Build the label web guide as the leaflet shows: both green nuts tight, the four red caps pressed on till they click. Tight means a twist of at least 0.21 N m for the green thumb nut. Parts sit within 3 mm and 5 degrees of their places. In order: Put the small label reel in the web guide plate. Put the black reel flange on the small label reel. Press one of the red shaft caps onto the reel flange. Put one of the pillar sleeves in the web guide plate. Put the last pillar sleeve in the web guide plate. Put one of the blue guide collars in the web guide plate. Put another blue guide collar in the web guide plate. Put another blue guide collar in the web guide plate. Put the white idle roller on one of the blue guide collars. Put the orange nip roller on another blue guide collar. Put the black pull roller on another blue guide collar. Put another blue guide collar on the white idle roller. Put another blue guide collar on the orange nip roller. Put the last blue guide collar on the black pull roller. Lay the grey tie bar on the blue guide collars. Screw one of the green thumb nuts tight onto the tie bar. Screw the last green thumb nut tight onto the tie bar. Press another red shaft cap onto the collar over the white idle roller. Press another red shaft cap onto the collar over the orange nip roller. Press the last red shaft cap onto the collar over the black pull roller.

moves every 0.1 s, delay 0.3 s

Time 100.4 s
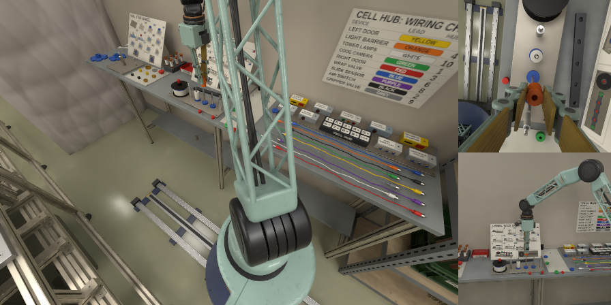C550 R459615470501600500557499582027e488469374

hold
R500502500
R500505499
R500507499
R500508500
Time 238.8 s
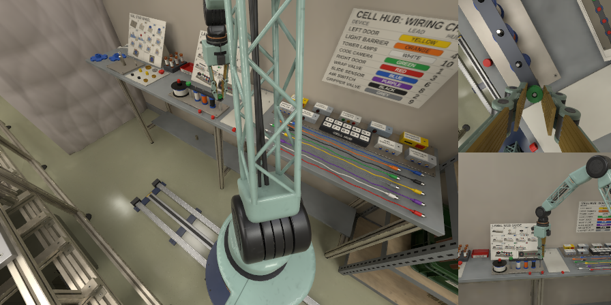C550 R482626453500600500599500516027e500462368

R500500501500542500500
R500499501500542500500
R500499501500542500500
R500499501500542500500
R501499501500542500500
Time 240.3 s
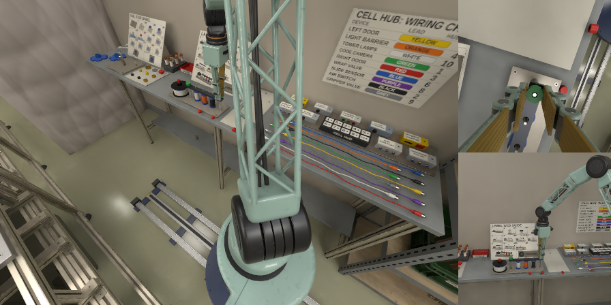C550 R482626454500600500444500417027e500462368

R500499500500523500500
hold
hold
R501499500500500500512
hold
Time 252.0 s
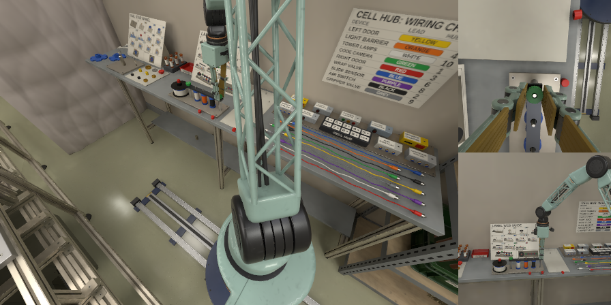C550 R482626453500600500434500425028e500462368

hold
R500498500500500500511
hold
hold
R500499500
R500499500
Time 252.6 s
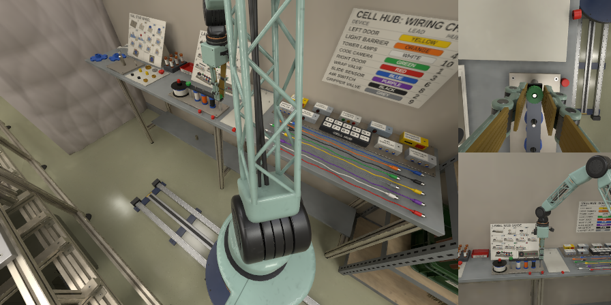C550 R482626453500600500434500425038e499462368

R499490500
R497480500500498500500
R489477499500487500500
R479482498500475500500
R471492497500465500500
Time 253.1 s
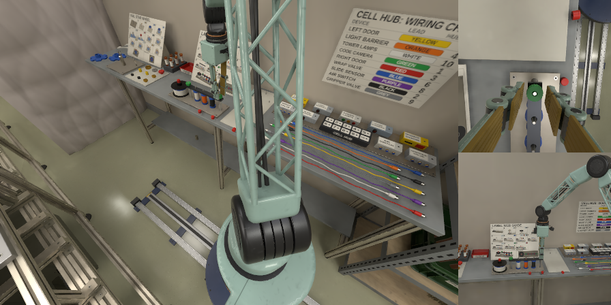C550 R482622453500600500435500424039e500461365

R466500497500460500500
R465506497499459500500
R466508497499458500500
R468512497500458501500
R471516497500459502500
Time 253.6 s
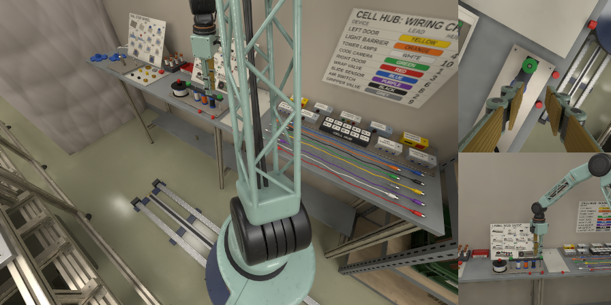C550 R467618452501600500491500400039e493461363

R477523498500459501500
R483529499500459501500
R490529499500464501500
R496525500500470502500
R499514500500482502500
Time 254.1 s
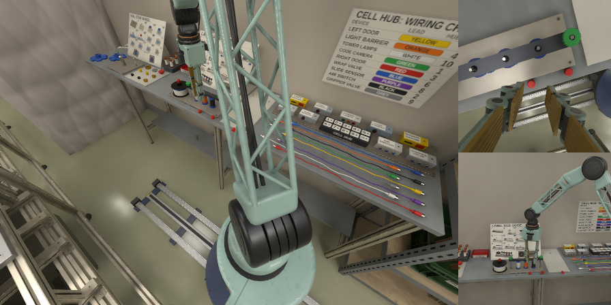C550 R453628451501600500562499422039e484465368

hold
hold
hold
R500511499500500500496
R500521499
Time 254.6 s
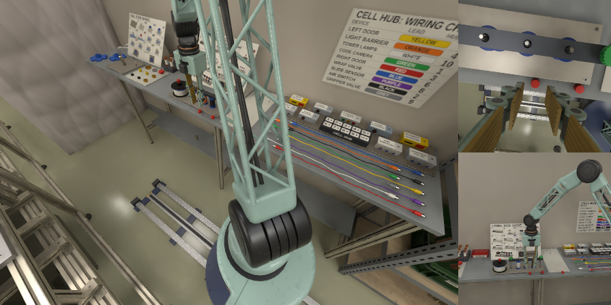C550 R452635451500600500582500443039e483468372

R499526500
R500523500
R500518500
R500513500501500500500
R500505500
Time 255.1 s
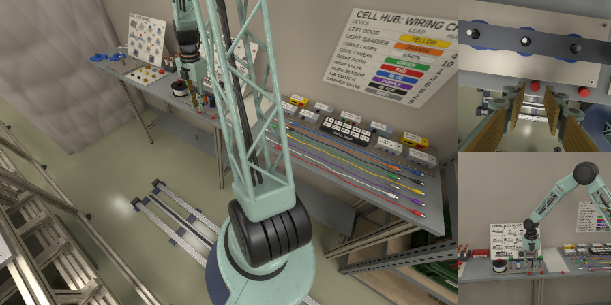C550 R452644450500600499582500443035e481472377

hold
hold
hold
R500500500500500500474
hold
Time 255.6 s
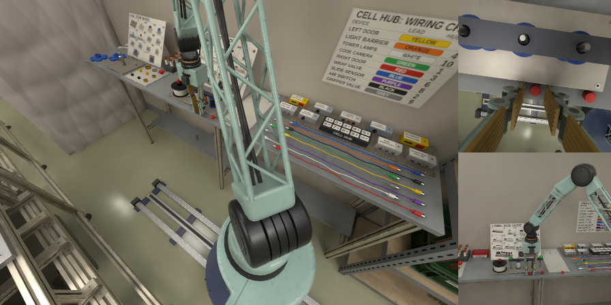C550 R452648450500600500582500443035e480474379

hold
hold
hold
hold
R500498500
R500489500
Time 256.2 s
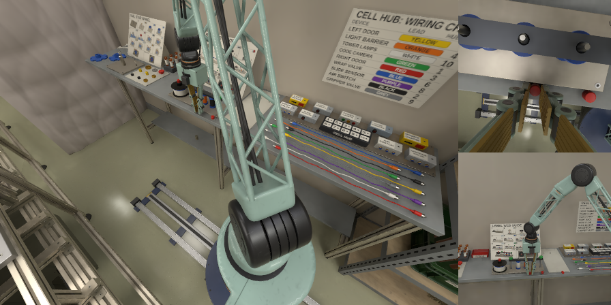C550 R452648450500600500582500443018e480474378

R500478500
R500468502
R499466505500498500500
R499467509499487500500
R498472513499473499500
R498477518499464499500
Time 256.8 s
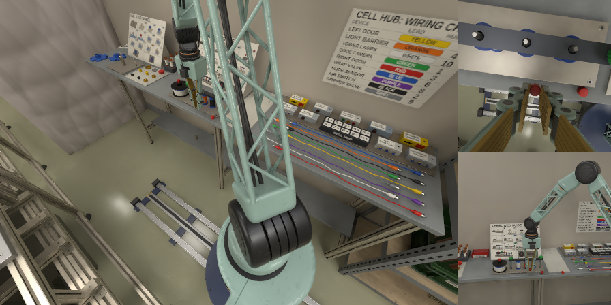C550 R452636451500600501583501444018e483468372

R497480520500460499500
R497483522500459500500
R497486524500458500500
R497488526500458500500
R496490526500459500500
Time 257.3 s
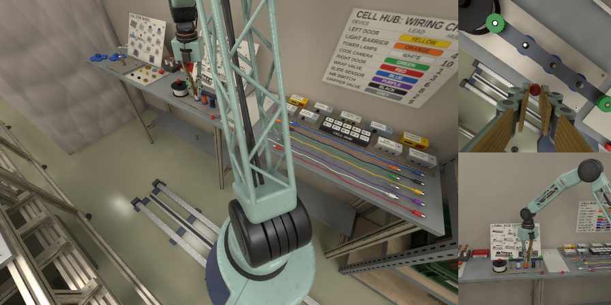C550 R451623460500600500600500503018e484468372

R496490526501460500500
R496490526501460500500
R497498520501469500500
R498509513501482500500
R499512506501492501500
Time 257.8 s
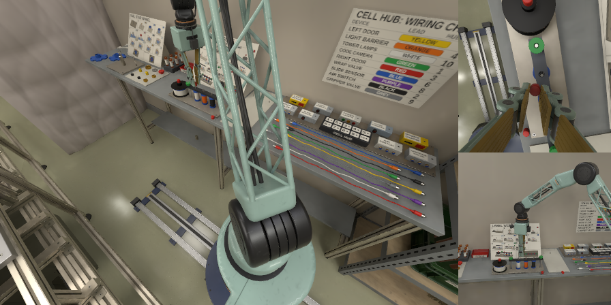C550 R449617472500600499576500565018e483472377

hold
hold
R500499500501500500500
hold
R500503500
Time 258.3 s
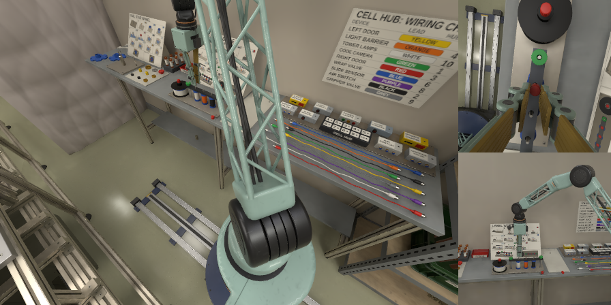C550 R448620477500600500557500582018e482475381

R500506500
R500509500
R500508501
R500508501
R500507500
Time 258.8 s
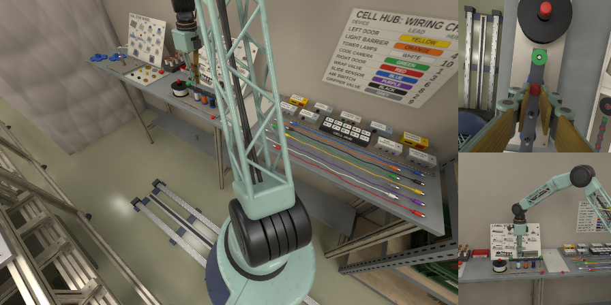C550 R448622477500600500557500582018e482476382

R500508500
R500508500
R500507500
hold
R500505501
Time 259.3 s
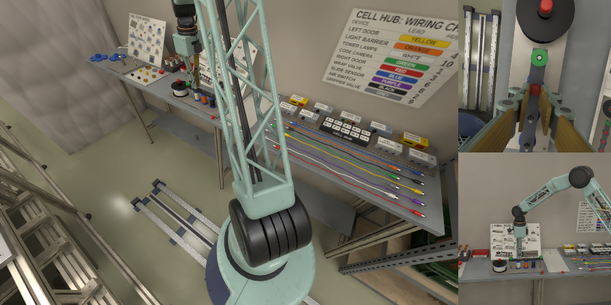C550 R448625477500600500557500582018e481477383

R500503501
R500501501
R500499500
R500498500
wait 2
R500500500
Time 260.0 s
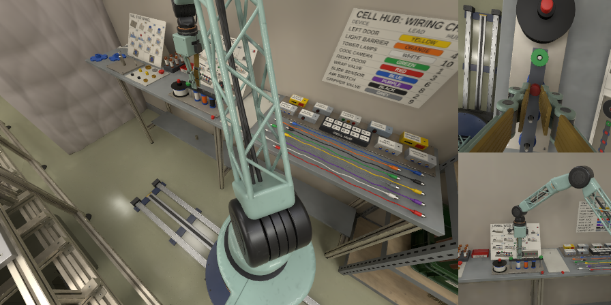C550 R448625477500600500557500582018e482477383

hold
hold
hold
R500500500500500500517
hold
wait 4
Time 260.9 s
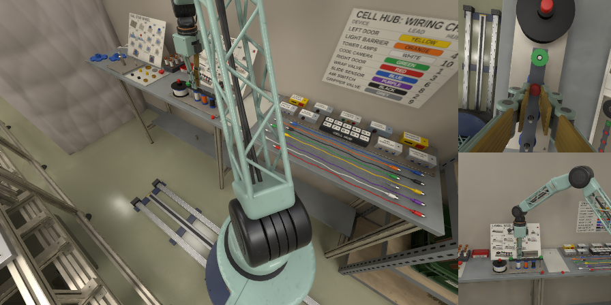C550 R448625477500600500557500582023e482477383

R500498500
R501488499
R502477497500502500500
R506476489500510500500
R511484480500519500500
R517496469499529500500
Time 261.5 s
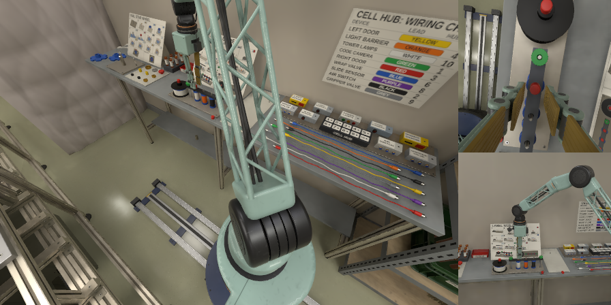C550 R449622477500600500558500582035e482476382

R521504462499537500500
R524510458499541500500
R525510455499542500500
R525509454499542500500
R524512456498542499500
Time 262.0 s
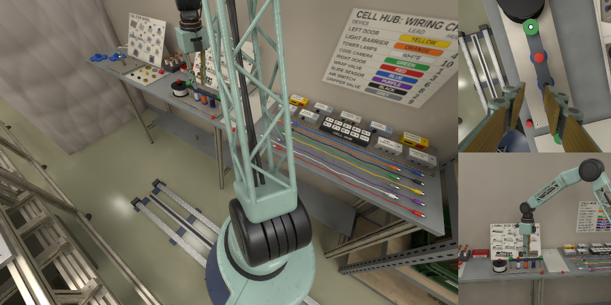C550 R458619460499600501592500539035e489465369

R521519461498542499500
R518527469498540499500
R511530480498533500500
R505528490498525500500
R501517497499514499500
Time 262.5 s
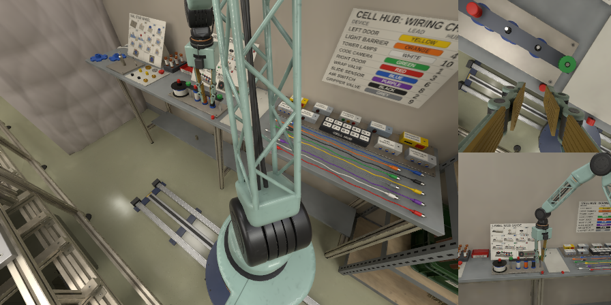C550 R470627439500600502593501464035e494458359

R500505500499505499500
R500499500
hold
R500502500
R500510500
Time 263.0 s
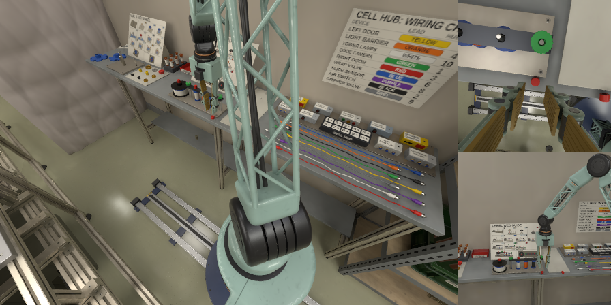C550 R471635437500600500582500442035e493461363

R500520500
R500525500
R500523499
R500518500
R500512500
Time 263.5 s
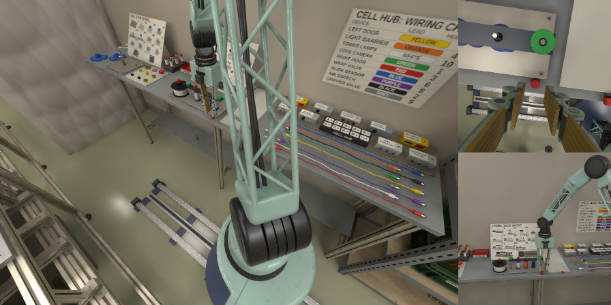C550 R471642437500600500582500443035e491464368

R500506500
hold
hold
hold
R500500500500500500474
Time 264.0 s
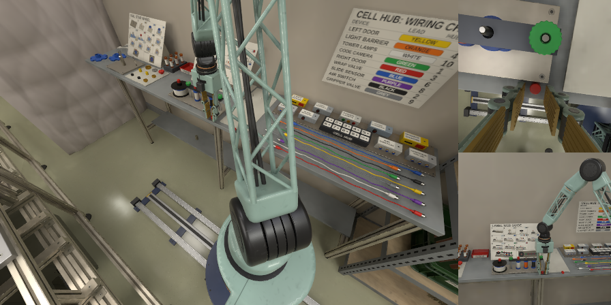C550 R471647437500600500582500443035e490466372

hold
hold
hold
hold
hold
R500499500
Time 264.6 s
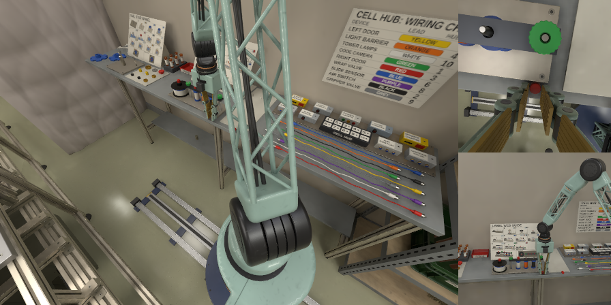C550 R471647437500600500582500443018e490466372

R500490500
R500480500
R500471500
R500469502500499500500
R499467504499496500500
R497468508499490500500
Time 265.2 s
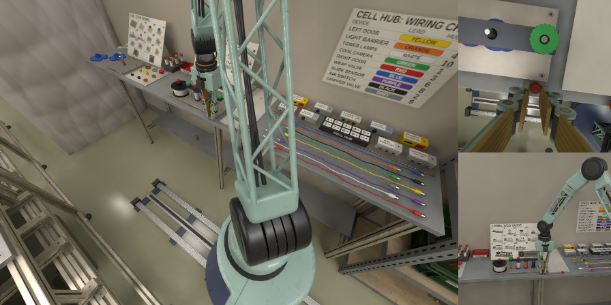C550 R471643437500600500582500443017e491464369

R495472515499477500500
R494476519500466499500
R493481524500460499500
R491485527500459500500
R491489530500459500500
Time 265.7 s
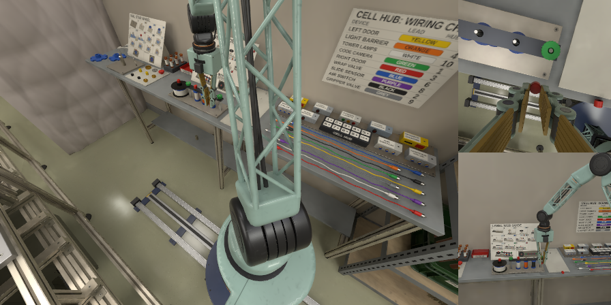C550 R470627440500600500591500457017e494459360

R491492530500460500500
R491493530501459500500
R490494530501459501500
R491494528501462501500
R492497526501466500500
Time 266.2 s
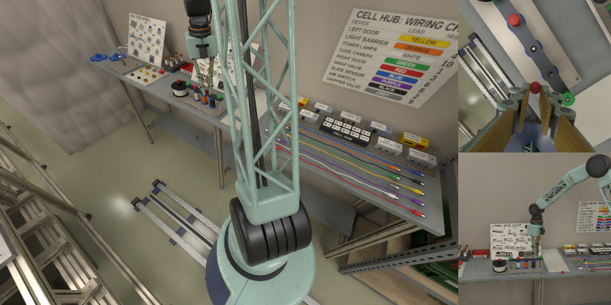C550 R466619454500600499596500529017e492462365

R495505518501478500500
R497513510502489500500
R499511503502496501500
hold
hold
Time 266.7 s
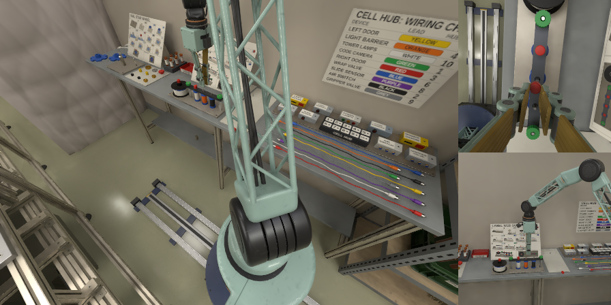C550 R461618468501600499559501581017e489469375

R500500500500500500500
hold
hold
R500503500
R500507500
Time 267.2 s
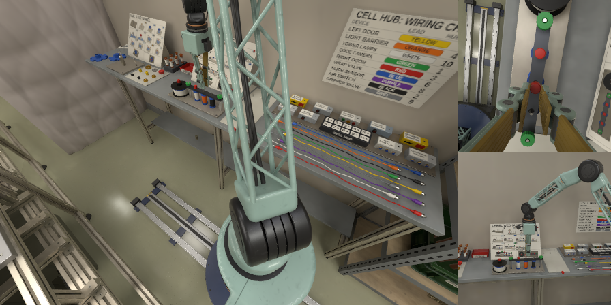C550 R461620468500600501557500582017e489468375

R500509500
R500508500
R500507500
R500508501
R500508500
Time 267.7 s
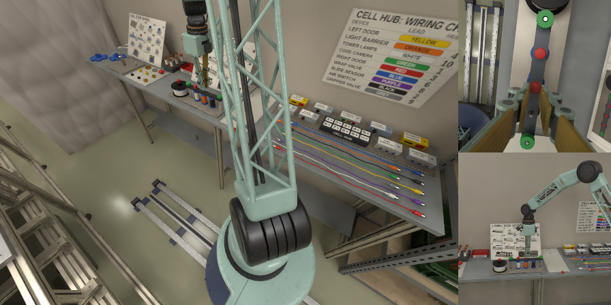C550 R461622468500600500557500582017e489470376

R500508500
hold
hold
R500504500
R500502500
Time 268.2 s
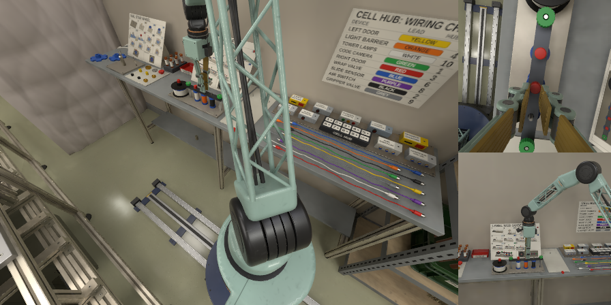C550 R461625469499600501557500582017e489470377

R500500500
R500498500
hold
hold
R500500500
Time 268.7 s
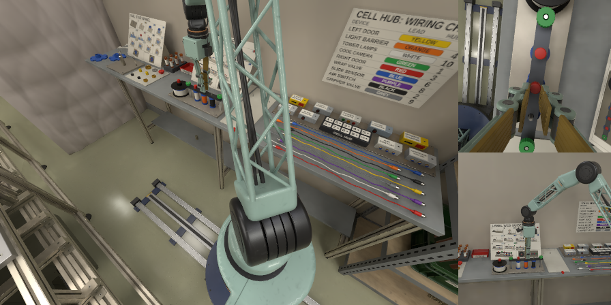C550 R461625468500600500557500582017e489470377

hold
hold
hold
R500500500500500500518
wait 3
R500495500
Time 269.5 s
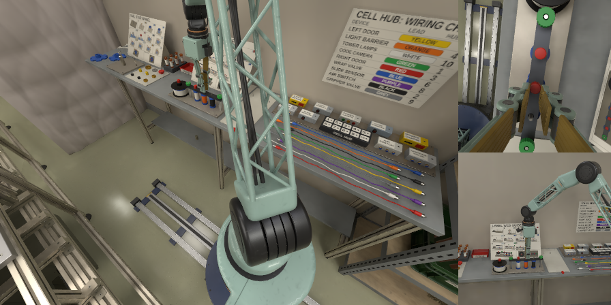C550 R461625468500600500557500582018e489470377

R501483499
R503475495500503500500
R509476486500510500500
R516486475500517500500
R524495464499524500500
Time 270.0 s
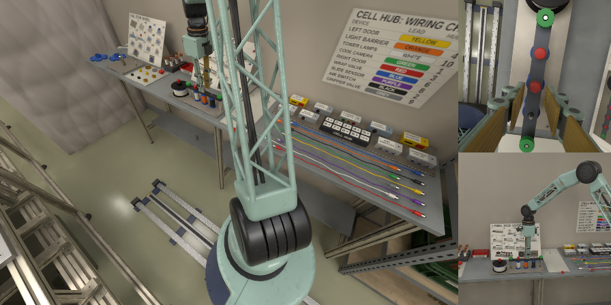C550 R461620468500600500557500582036e490468373

R528503458499528500500
R530508455499531500500
R531510453499532499500
R531513453498532499500
R531517454498532499500
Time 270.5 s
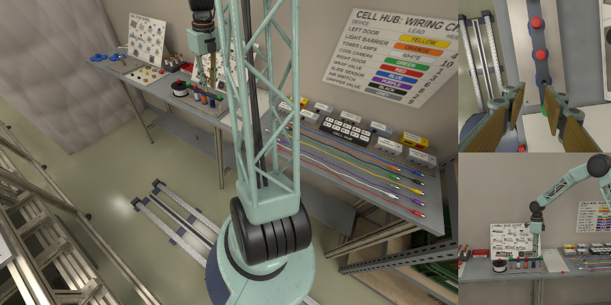C550 R472617452499600501584500554036e497458359

R530521455498532500500
R528524456498532499500
R529526457498532499500
R526525460498529499500
R522519468499523499500
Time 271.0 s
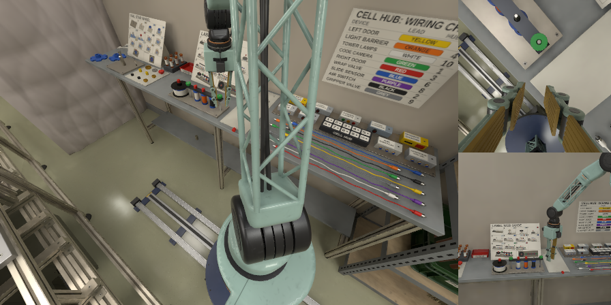C550 R488625428499600502600501497036e504452349

R514513479499516499500
R507506489498508499500
hold
hold
hold
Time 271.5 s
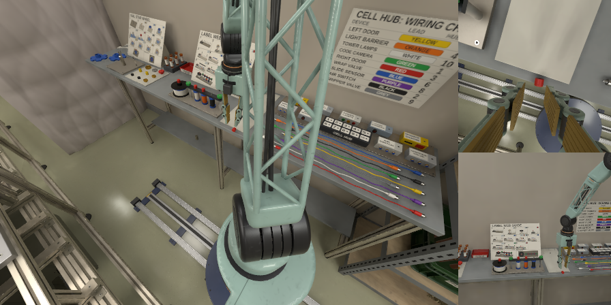C550 R499635411499600502589502455036e508451347

R500510501500499499500
R500520501500498499500
R500526501
R500523500500499500500
R500517500
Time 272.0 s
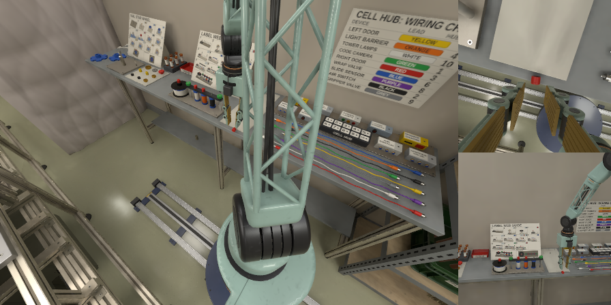C550 R500638411500600500590500456036e507453352

R500512500
R500506499
hold
hold
hold
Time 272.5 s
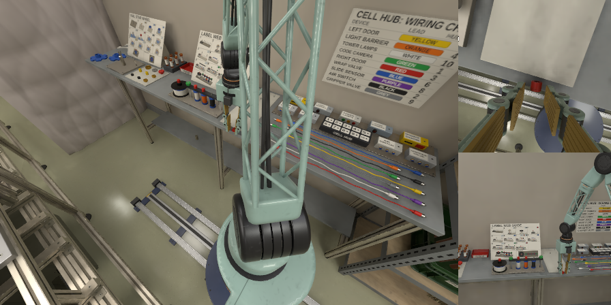C550 R499648411500600500590499457036e506457360

R500500501500500500473
hold
hold
hold
hold
